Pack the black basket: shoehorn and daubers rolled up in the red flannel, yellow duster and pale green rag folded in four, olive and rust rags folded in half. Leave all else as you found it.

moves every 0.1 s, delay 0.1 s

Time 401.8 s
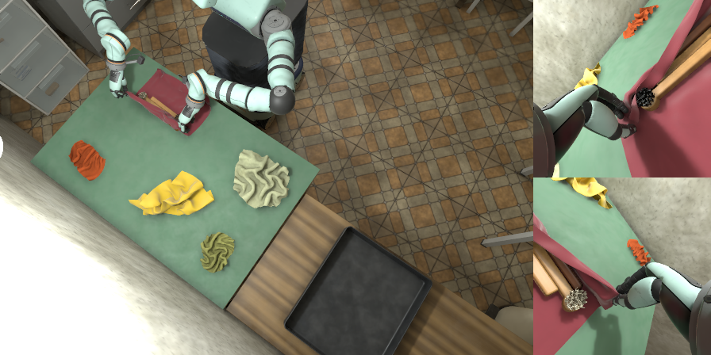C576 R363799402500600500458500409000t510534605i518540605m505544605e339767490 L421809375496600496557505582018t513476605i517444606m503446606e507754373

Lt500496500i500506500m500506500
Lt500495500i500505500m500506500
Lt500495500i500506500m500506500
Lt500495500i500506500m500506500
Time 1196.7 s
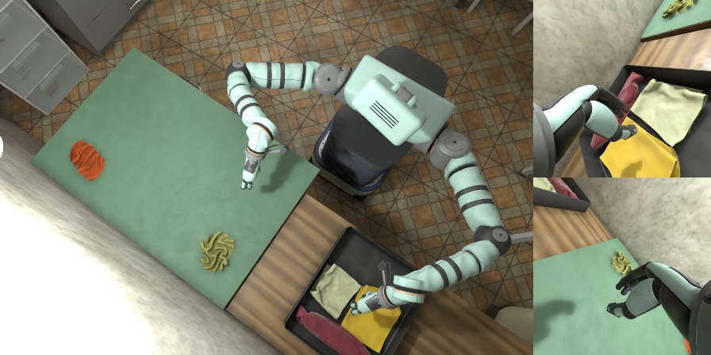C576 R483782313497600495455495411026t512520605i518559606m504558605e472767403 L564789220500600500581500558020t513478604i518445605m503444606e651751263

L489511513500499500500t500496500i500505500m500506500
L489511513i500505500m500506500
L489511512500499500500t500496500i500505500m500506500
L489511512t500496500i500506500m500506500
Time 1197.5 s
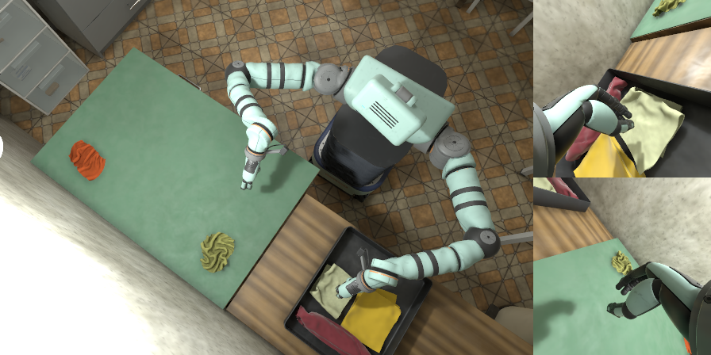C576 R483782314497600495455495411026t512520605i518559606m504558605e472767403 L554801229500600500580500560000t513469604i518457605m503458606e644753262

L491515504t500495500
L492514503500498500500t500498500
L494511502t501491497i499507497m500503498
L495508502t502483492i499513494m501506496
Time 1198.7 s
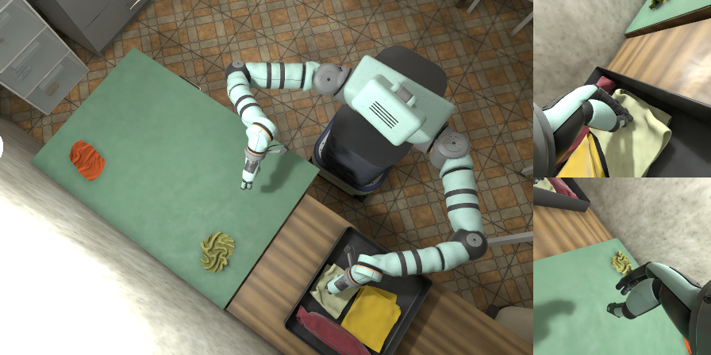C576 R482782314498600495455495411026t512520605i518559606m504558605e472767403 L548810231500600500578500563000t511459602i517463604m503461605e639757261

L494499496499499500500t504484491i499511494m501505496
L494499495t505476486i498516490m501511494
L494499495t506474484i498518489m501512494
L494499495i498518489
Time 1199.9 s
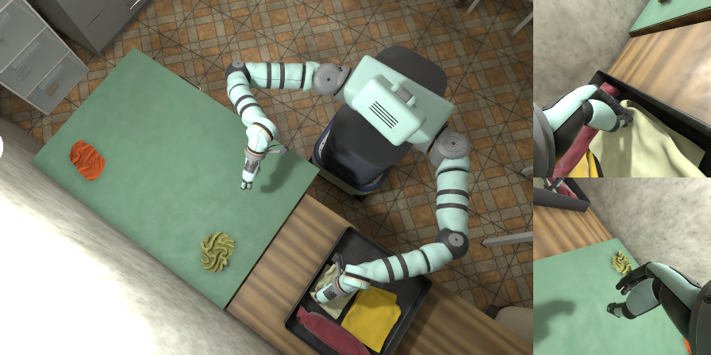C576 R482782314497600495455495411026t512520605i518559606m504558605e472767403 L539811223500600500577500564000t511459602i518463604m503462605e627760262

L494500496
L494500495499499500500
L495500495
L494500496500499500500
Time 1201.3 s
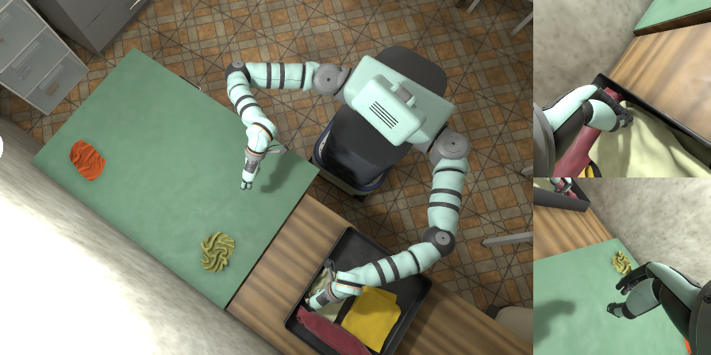C576 R482782313498600495455495411026t512520605i518559606m504558605e472767403 L534809219500600500575500566000t511459602i518463604m503462605e622760263

L511476504
L516479505e512488499
L519482507500499500500
L521483507t504481490i498512493m501505495
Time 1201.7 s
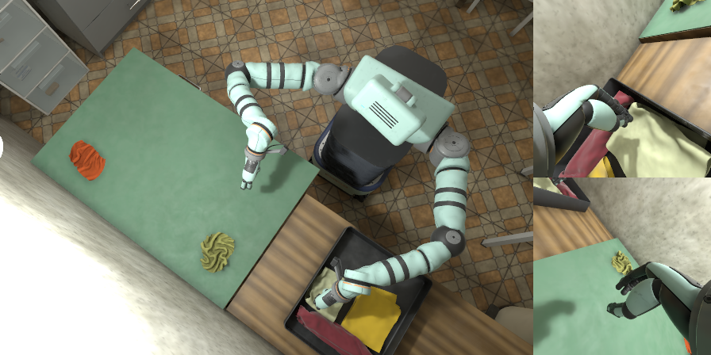C576 R482782314498600495455495411026t512520605i518559606m504558605e472767403 L539800221500600500575500566000t511459602i518463604m503462605e629754262

L522484507
L522485507t504479488i498513493m500506495
L522485506t502484491i499510495m498505497
L522485506501499500500t501492495i500505498m498503499
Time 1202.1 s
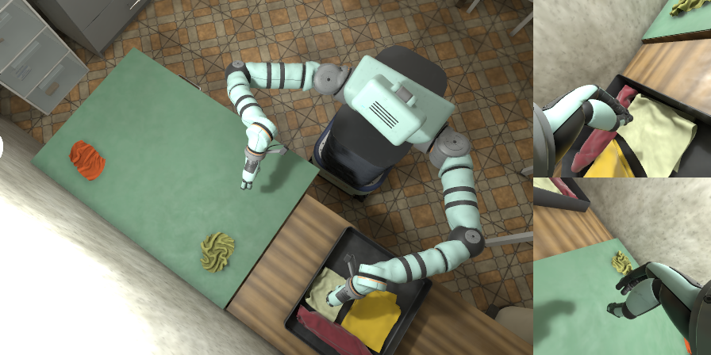C576 R482782314498600495455495411026t512520605i518559606m504558605e472767403 L548793224499600499575501566000t512459602i518462604m505460604e639751262

L522485507t500500499i502500500m498500501
L522485507t500504500i503497501m500498502
L522485507500499499500t499504500
L521485507m500498501
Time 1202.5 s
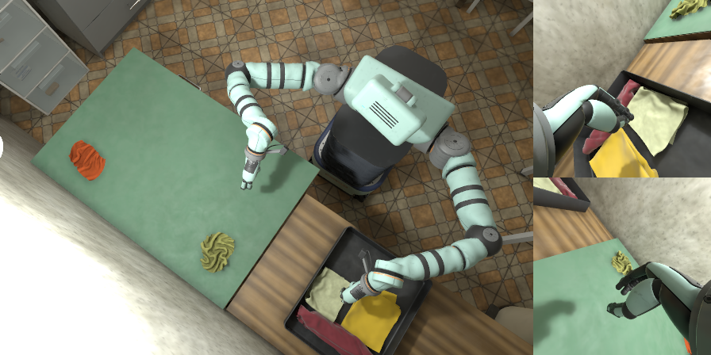C576 R483782314498600495455495411026t512520605i518559606m504558605e472767403 L558788226499600500574501567000t511460601i520461604m502460605e649748263

L520486507
L519487506
L516488505500499500500
L510492503
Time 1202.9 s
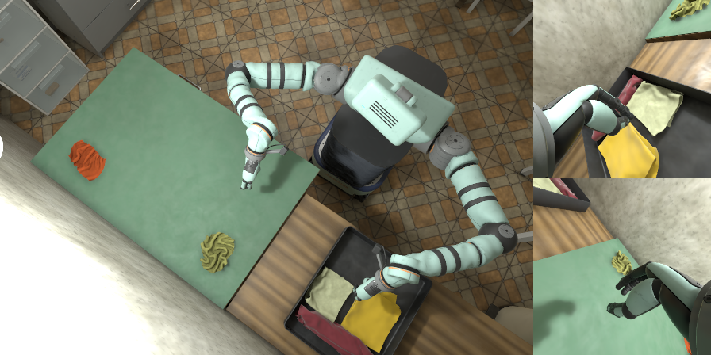C576 R483782313498600495455495411026t512520605i518559606m504558605e472767403 L566782229500600500573501568000t511461601i520460605m503460605e656746265

hold
Lt498503501i501498501
hold
hold
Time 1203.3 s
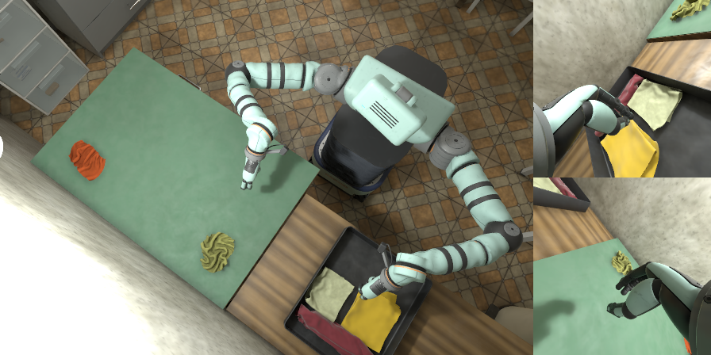C576 R482782313498600495455495411026t512520605i518559606m504558605e472767402 L568781229500600500573500568000t511461601i521459605m503460605e657745265

hold
Li500501500
Lt498502500
Li499501500 B501495500
B503484500
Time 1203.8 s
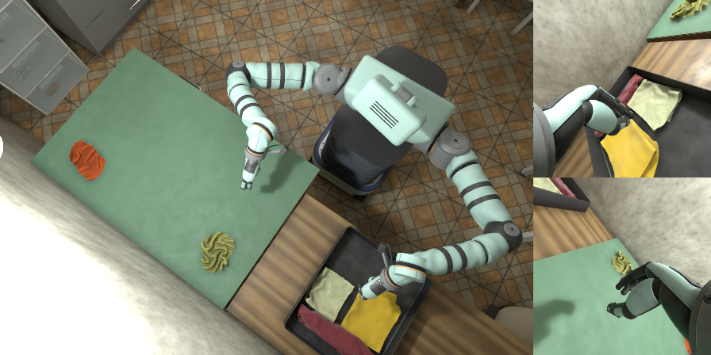C576 R482782314497600495455495411026t512520605i518559606m504558605e471767403 L568781229500600500573500568000t511462601i521459605m503460605e656745266

B504471500
B506459500
B508450500
B509443500
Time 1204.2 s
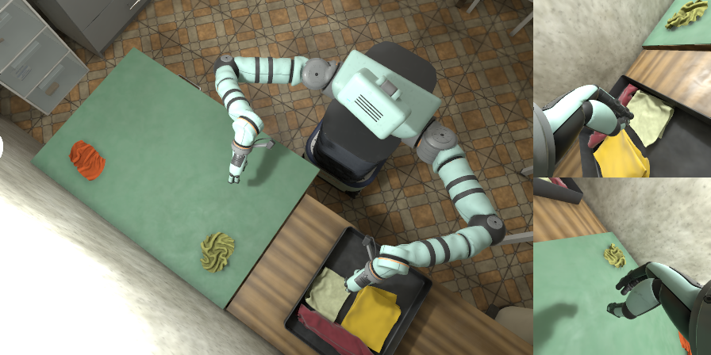C576 R467782321497600495455495411026t512520605i518559606m504558605e456767411 L552781237500600500573500568000t511462601i520459605m503459605e640745273

B509440500
B509440500
B509443500
B508449500
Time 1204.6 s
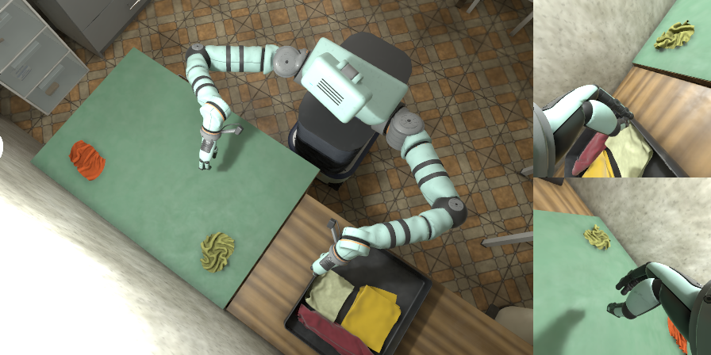C576 R443782333498600495455495411026t512520605i518559606m504558605e432767422 L528781249500600500573500568000t511462601i520459605m502458606e617745285

B507458500
B505469500
Lm500501500 B503481500
Li499500500
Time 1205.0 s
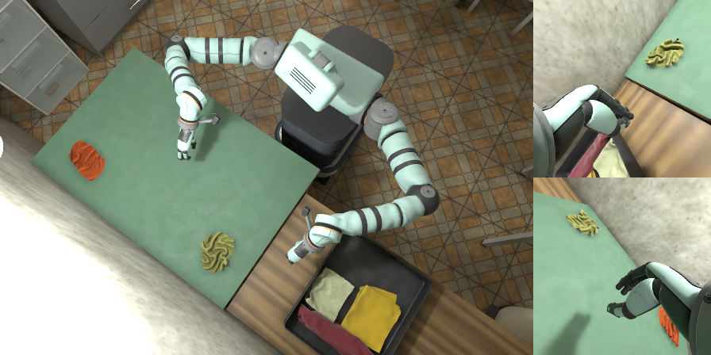C576 R429783339498600495455495411026t512520605i518559606m504558605e419767428 L515781255500600499573500568000t510463601i520460605m502458606e605746291

Lt499500501
Li500501500
hold
Lm501501499
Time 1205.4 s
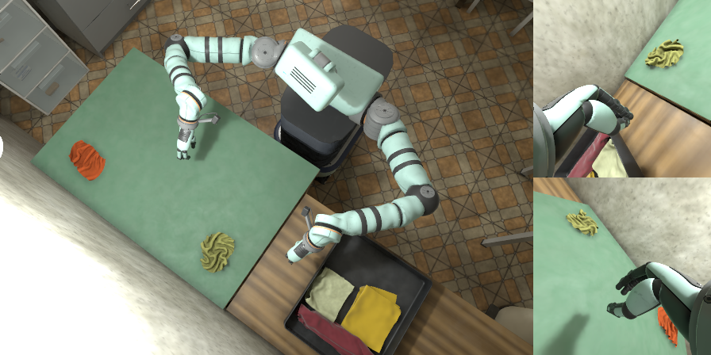C576 R430782339497600495455495411026t512520605i518559606m504558605e419767428 L515781255500600500573500568000t510462602i520459605m502458606e604745291

Li499501500
hold
hold
R502500490500497500500t500499500m500501500 L494500502500499500500t499501500m500500499
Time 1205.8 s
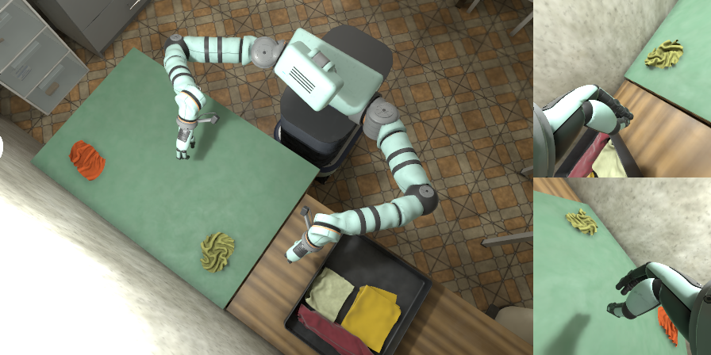C576 R430782339497600495455495411026t512520605i518559606m504558605e419767428 L515781255500600500573500568000t510462602i519460605m503458606e604745291

R503502480500494500500 L486502504t499507501i501495502m499494500
R504503475501492500500 L481504504500498500500t499516501i500485502m499488501
R505502475501491500500 L481503504t500519501i501481501m500482501
R505502475500492500500 L482502505499498501500t501514501m501487500
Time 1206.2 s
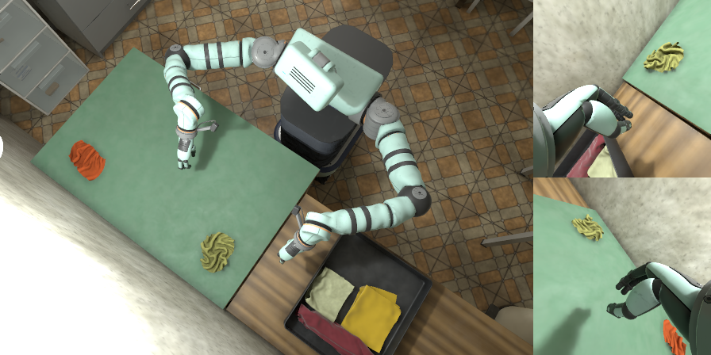C576 R431784329498600497465496406027t512519605i518559606m504559605e419771417 L507783256500600500571500570014t509475603i519449608m502447606e597746290

R505502475499492500500 L482502505499498501500i499490498
R505502474499492500500 L481502505500498500500t501502501i499496499
R505502474500492500500 L481503505500498500500
R504502474500492501500 L482503505499498501500t501500501
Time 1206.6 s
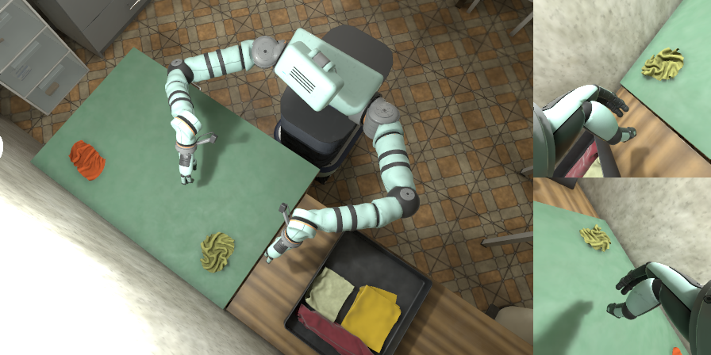C576 R433786315499600497478497402027t512519605i518559606m504559605e422774406 L498785258500600500569500573029t511482604i519441606m503440606e589746289

R504502474500492501500 L482503505499498501500i499500500
R505502474500491500500 L482502505500498500500t501500500
R505502475500491500500 L482503505500498500500
R504502475499492500500 L481503505499498501500t502499500
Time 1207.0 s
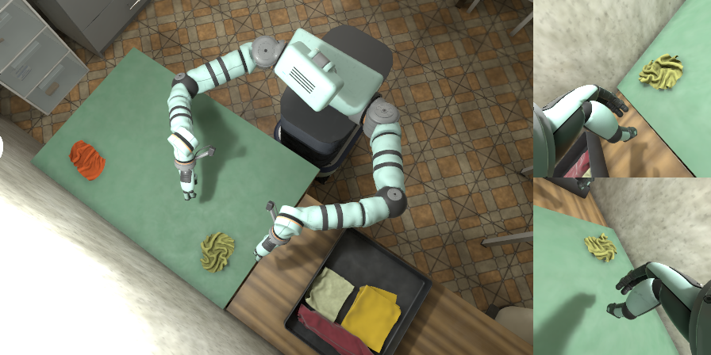C576 R435787305500600498490498401027t512519605i518559606m504559605e426776395 L490787260500600500567501575029t511482604i518441606m503440606e581746290

R504502474499492500500 L481503505499498501500
R505503474500492500500 L482503505500498501500
R505503475500492500500 L483504505500498500500
R506504475499492501500 L483506505499498500500
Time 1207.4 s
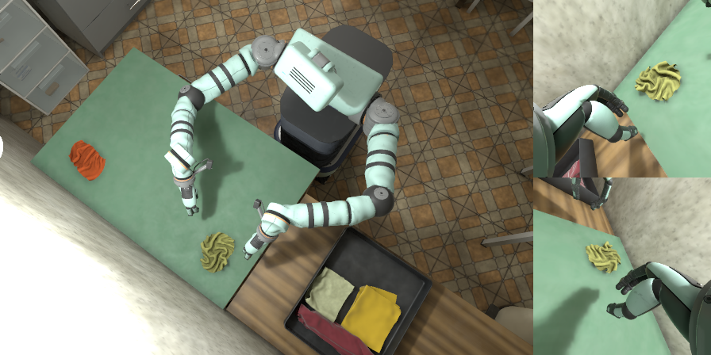C576 R436789293501600499503499400027t512519605i518559606m504559605e433776384 L482789261499600499564501577028t513481604i518441606m503440606e572747291

R507506476499492501500 L483507506499498501500
R507509477500493500500 L483508506e479505505
R507510478499494500500 L483510506500499500500
R508512480499495501500 L483512506500498500500
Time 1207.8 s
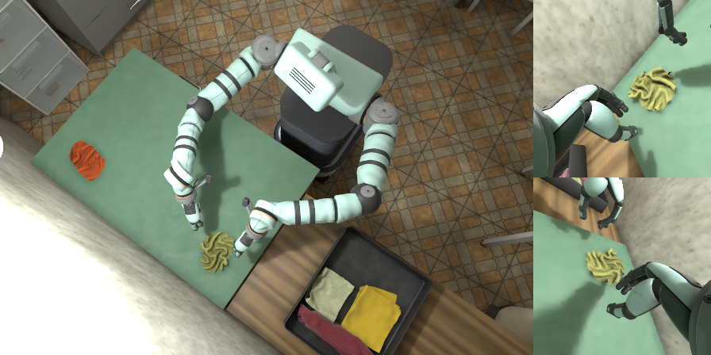C576 R439794282501600499514499401027t512519605i518559606m504559605e441775374 L474794263499600499562501578028t513481604i518441606m503440606e564749293

R509513481499495501500 L485513507
R508512483499495500500 L487512506499499501500
R508509486499495500500 L489510505
R506507489499496501500 L491508505500499500500
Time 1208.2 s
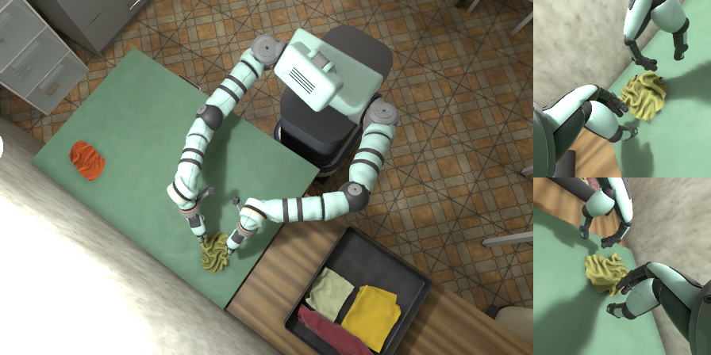C576 R442800274501600499522498402027t512519605i518559606m504559605e450774366 L467800265499600499561502579028t513481604i518441606m503440606e557752295

R505505493500498501500 L494505504
R504503498 L497502503
R502499501
R501498503499500500500
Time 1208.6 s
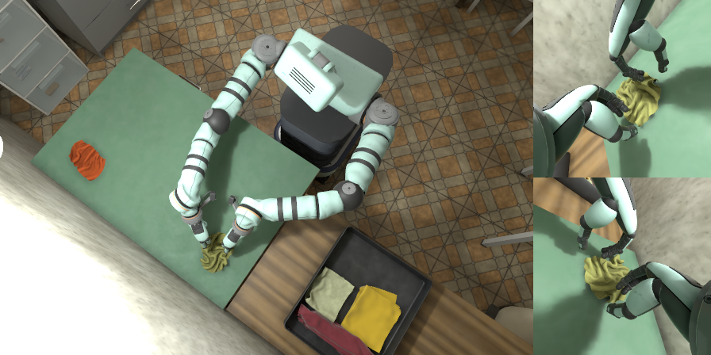C576 R443802271500600499524499403027t512519605i518559606m504559605e454772363 L465802266499600499560501580028t513481604i518441606m503440606e555753296

hold
hold
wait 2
R502498504
R502498505
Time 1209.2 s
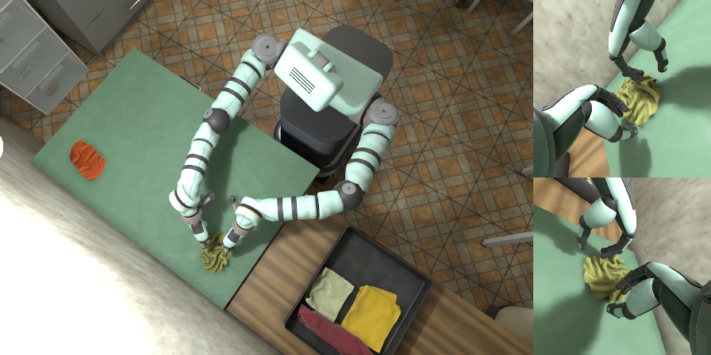C576 R443802271501600498524498403027t512519605i518559606m504559605e454772364 L465802266499600499560501580028t513481604i518441606m503440606e555753296

hold
hold
hold
R503502503 L500502502
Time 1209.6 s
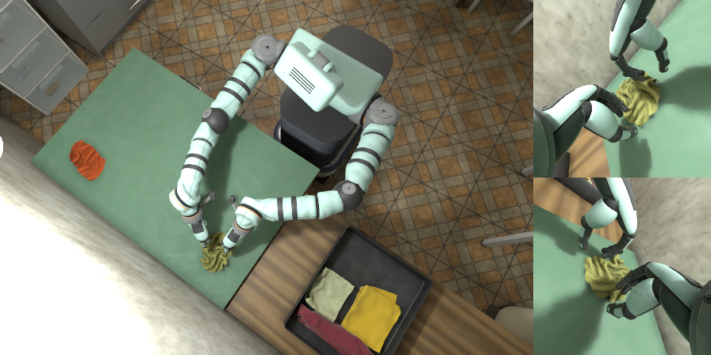C576 R443802271501600498524498403027t512519605i518559606m504559605e453773364 L465802266499600499560501580028t513481604i518441606m503440606e555753296

R503506502 L498506503
R502509502 L499509503
R502509503 L500509502
R502508503 L501508501
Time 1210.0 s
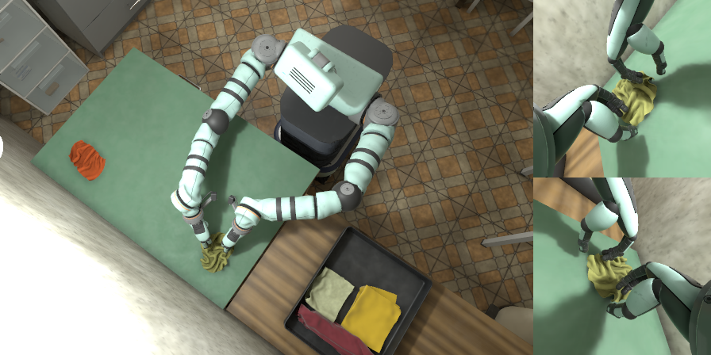C576 R444806271500600498524498403027t512519605i518559606m504559605e453776364 L465806267499600499560501580028t513481604i518441606m503440606e554755296

R501508503 L501508501
R502509503 L501509501
R502508503 L501508501
R501504502 L501504501
